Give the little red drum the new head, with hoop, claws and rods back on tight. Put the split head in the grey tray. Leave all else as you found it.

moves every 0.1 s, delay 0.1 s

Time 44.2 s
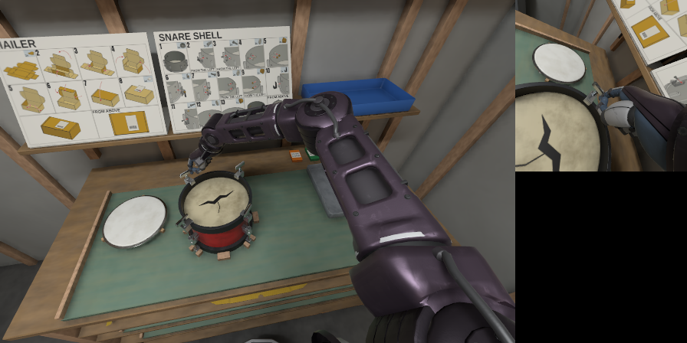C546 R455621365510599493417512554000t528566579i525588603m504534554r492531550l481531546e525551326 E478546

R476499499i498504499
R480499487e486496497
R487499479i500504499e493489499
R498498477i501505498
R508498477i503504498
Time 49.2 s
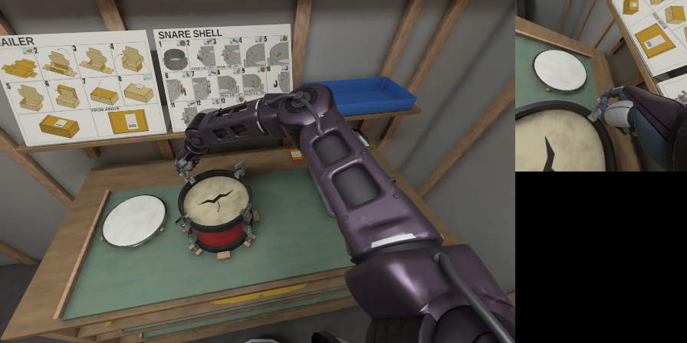C546 R447619361510599493417512555000t528566579i524593602m504534554r492531550l481531546e518547325 E478546

hold
R499490501
R500482500500499500500
R503480486501496501500
R508486468502492503500
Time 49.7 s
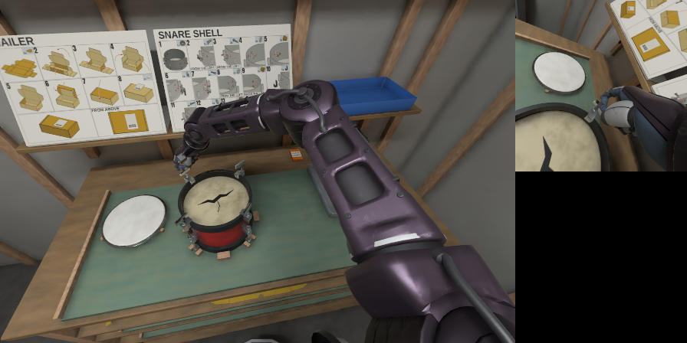C546 R448615361510599493416512554000t528566579i524592602m504534554r492531550l481531546e519545325 E478546

R512493454502489504500e526477500
R514499445501486504500e529486500
R514502443501486504500e530498501
R513504446501486505500e528505501
R510508454501488504500
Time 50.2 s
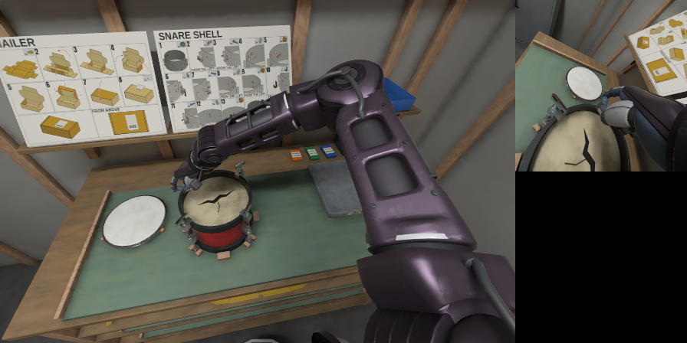C546 R453613338504600499406504535000t528566579i524592602m504534554r492531550l481531546e532539325 E478546

R508513463501491503500
R504520478
R501523490500498500500
R498517491
R498507486
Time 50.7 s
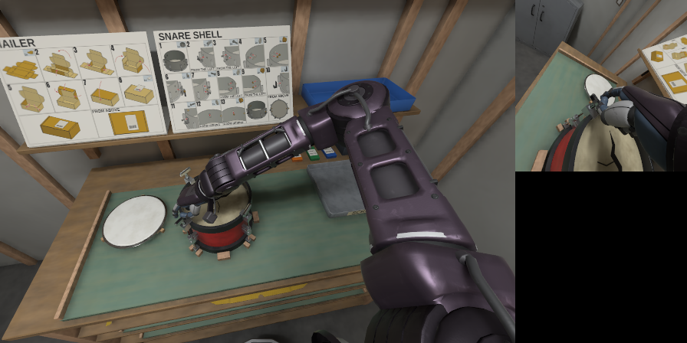C546 R456622325500600500403500525000t528566579i524592602m504534554r492531550l481531546e538546326 E478546

R504500482
R512499482
R518499489
R521499499i501496501
R518500511e515493497
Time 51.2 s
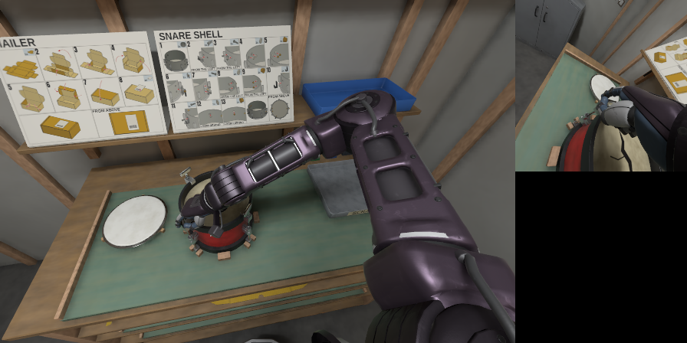C546 R461622319500600500403500525000t528566579i524595601m504534554r492531550l481531546e542550326 E478546

R510500519i500496502e508489498
R498499521500500500500i499497502e496490500
R488499518i498497502e487491501
R480500510e481496502
R477500501i497500500
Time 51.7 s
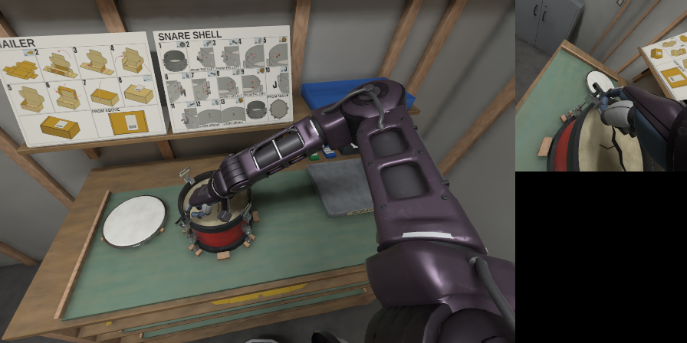C546 R462622327500600500403500524000t528566579i526588604m504534554r492531550l481531546e543545325 E478546

R479499490i498504498
R485499481i499508497
R495499476i501509497
R506499475i502505498
R516499482i502503499
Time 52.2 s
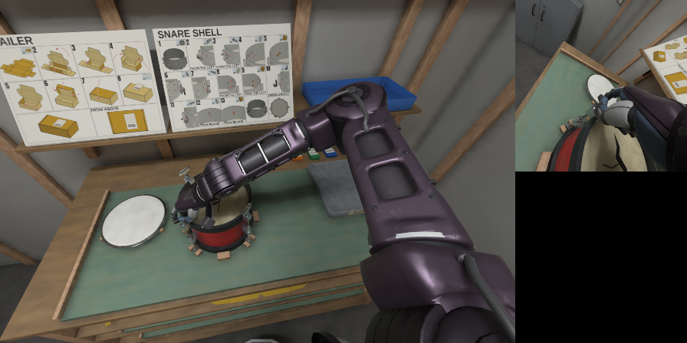C546 R456621321500600500403500525000t528566579i520594601m504534554r492531550l481531546e538546325 E478546

R521499492i503500500
R521500504i503499501
R516500514i503497501
R505500520
R494499521i500496502e491489501
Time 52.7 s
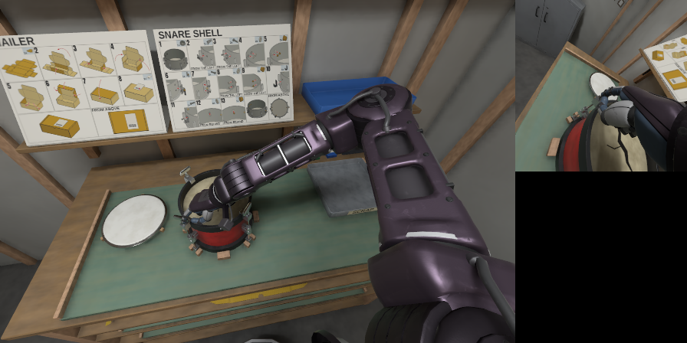C546 R465621323500600500403500524000t528566579i527597600m504534554r492531550l481531546e546547325 E478546

R484500516i498496502e481491502
R478500509i497497501
R477500497i498500500
R480498486i498503499
R488499478i499507498
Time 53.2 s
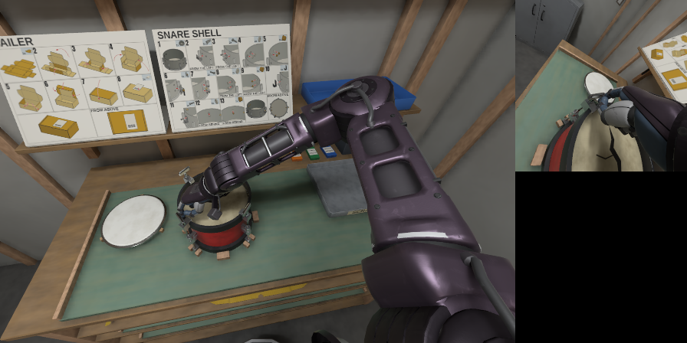C546 R457621327500600500403500525000t528566579i523584604m504534554r492531550l481531546e538544325 E478546

R498499475i501508498
R509499477i502506498
R518499484i504503499
R522499497i502500500
R520500509i503498501
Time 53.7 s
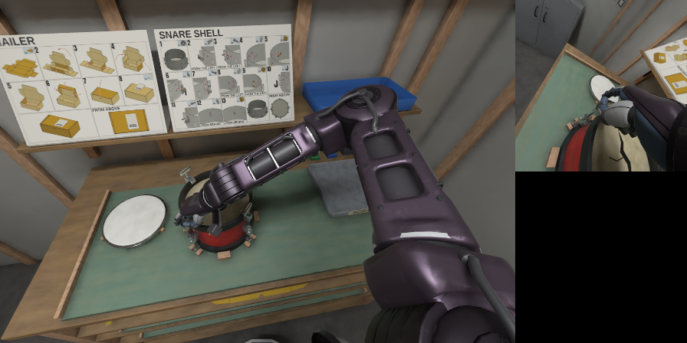C546 R461621319500600500403500525000t528566579i524597600m504534554r492531550l481531546e542547326 E478546

R511500518i501498501
R500499521i500496502e498489500
R489499519i498495502e486489501
R481500514i496497501
R477500503i496500500
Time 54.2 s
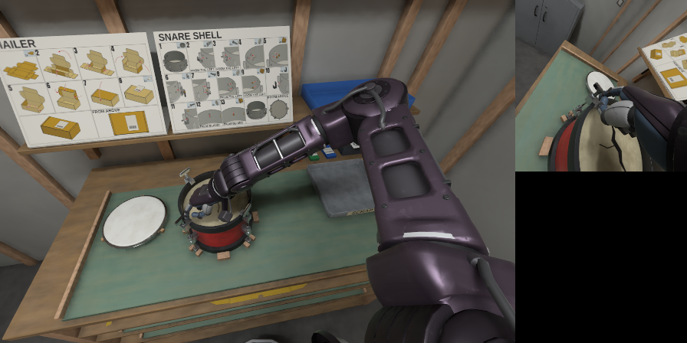C545 R462621327500600500403500524000t528566579i527590603m504534554r492531550l481531546e544544325 E478546

R477499493
R483499483i499504499
R492499476i501504499
R504499475i502505498
R514499480i502504498
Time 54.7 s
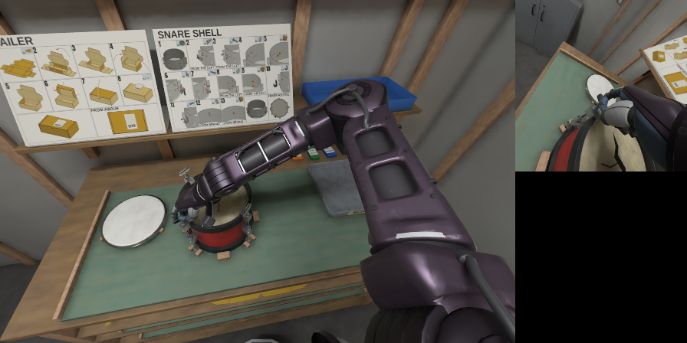C546 R456621322500600500403500525000t528566579i521592602m504534554r492531550l481531546e538545325 E478546

R520499490i502501499
R522499501i503499500
R516500513i502496502
R508500520e505489498
R496500520i499495503
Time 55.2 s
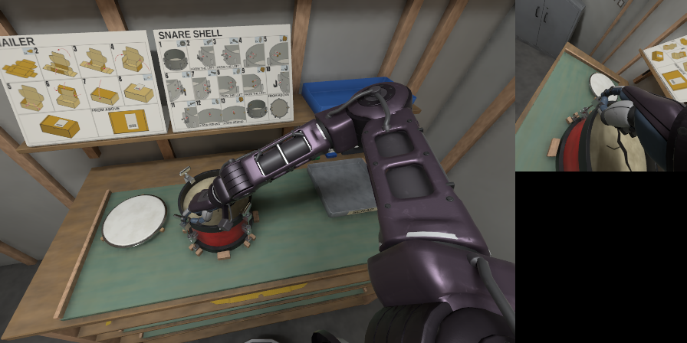C546 R464620322500600500403500524000t528566579i527596600m504534554r492531550l481531546e546546325 E478546

R486499518
R478500509i498499501
R476500500i498501500
R480499491i498505498
R486499486
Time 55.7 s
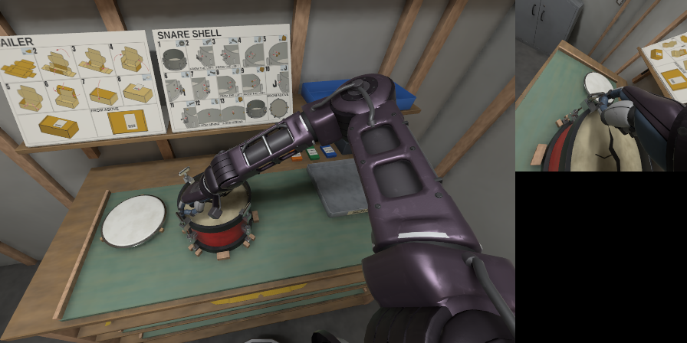C546 R457620327500600500403500525000t528566579i523586604m504534554r492531550l481531546e539543325 E478546

R493499484i501506497
R498499486i502504498
R500499490i502502499
R501500494i501500500
hold
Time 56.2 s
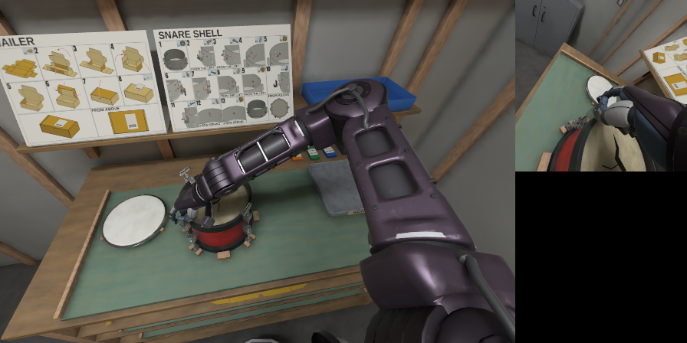C546 R456620323500600500403500525000t528566579i524593601m504534554r492531550l481531546e537545326 E478546

hold
hold
R499489501
R502480503
R519479505500502499500e517476495
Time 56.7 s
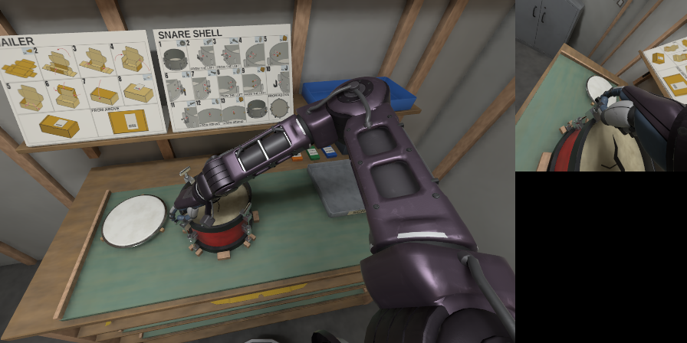C546 R456618323500600500403500525000t528566579i524593601m504534554r492531550l481531546e538545326 E478546

R538485507499503497500e533481493
R552491509498504496500e548493490
R557496509498504495500e556503486
R558498509499504495500e557510482
R556498509499504495500e556513478
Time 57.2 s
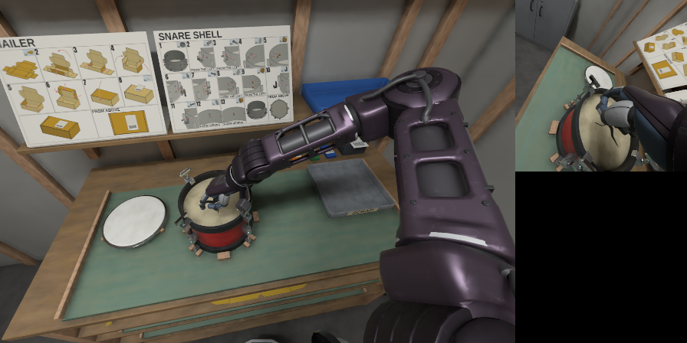C546 R478613327505600498405506530000t528566579i524593602m504534554r492531550l481531546e556539321 E478546

R550502508499503495500e547512478
R541508507499502496500
R525517504499502497500
R510523500e507518497
R501518493
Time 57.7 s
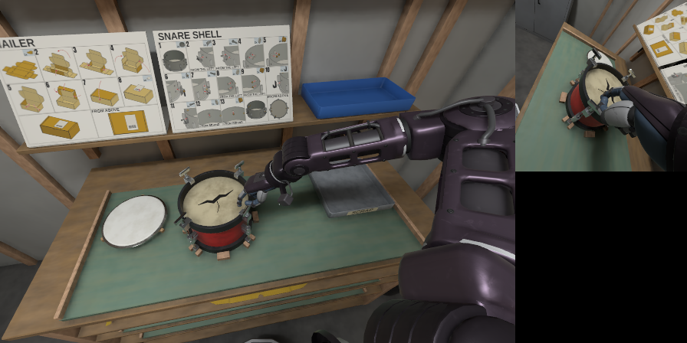C546 R498617331511599496407512534000t528566579i524593602m504534554r492531550l481531546e575545312 E478546

R500507487
R506500483
R514499484
R519500492i500498501
R520500503i500497501
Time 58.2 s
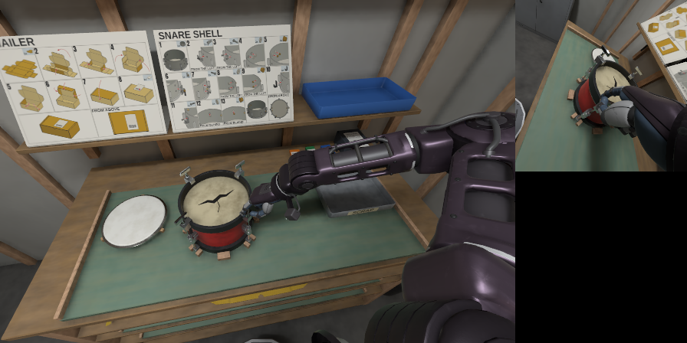C546 R503620325511599496407512535000t528566579i524596600m504534554r492531550l481531546e580550309 E478546

R515499514
R506499520i499496502
R494499521
R485500517i497497502
R479500509
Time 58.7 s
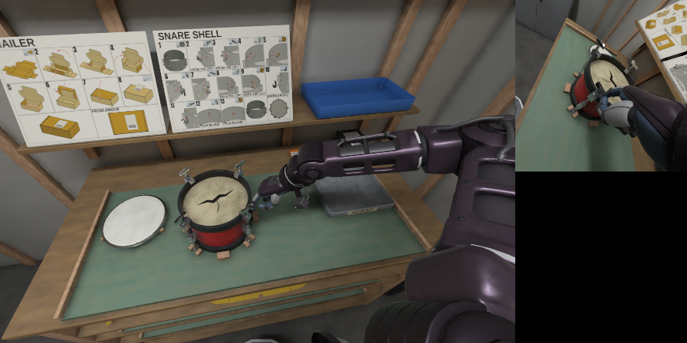C545 R506620333511599496407512534000t528566579i526589603m504534554r492531550l481531546e582550308 E478546

R477500498i497501500
R481499487i499506498e489497508
R487499479i501508497
R498499476i502508497
R508499477i502504499
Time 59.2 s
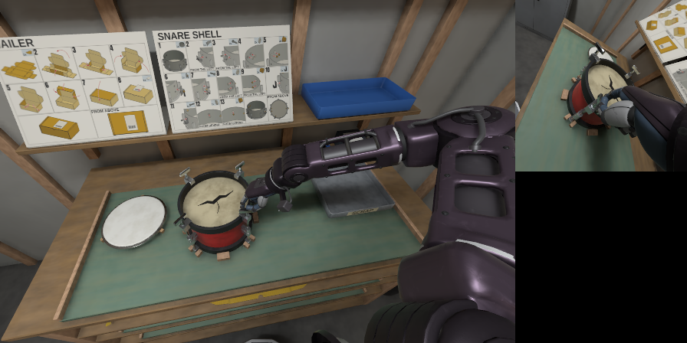C546 R498620329511599496407512535000t528566579i520591603m504534554r492531550l481531546e576549312 E478546

R517499485i502502499
R522499494i503499500
R520500506i503496501
R514500515i502493503
R503500521i500493503
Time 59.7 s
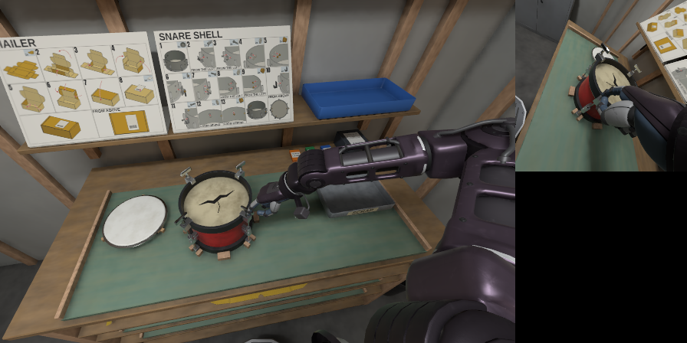C545 R507620327511599496407512534000t528566579i527597599m504534554r492531550l481531546e584550307 E478546

R492500521i499494502
R483500515i498498501
R477499507i498500500e482495514
R478499495e485496511
R482499485i498506498e490497507
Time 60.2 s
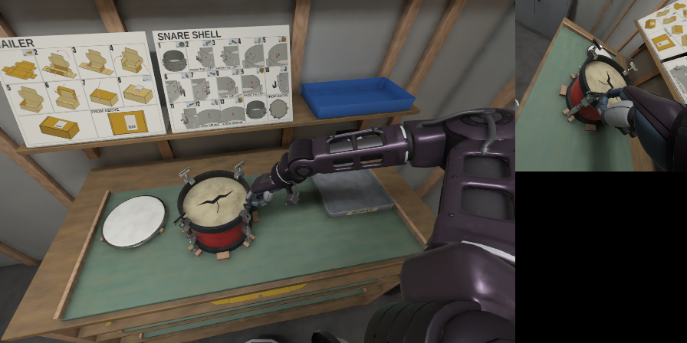C546 R501620334511599496407512534000t528566579i525584604m504534554r492531550l481531546e578549311 E478546

R492499478
R502499476
R512499480i502504499
R519500487i502502500
R522500498i502501500
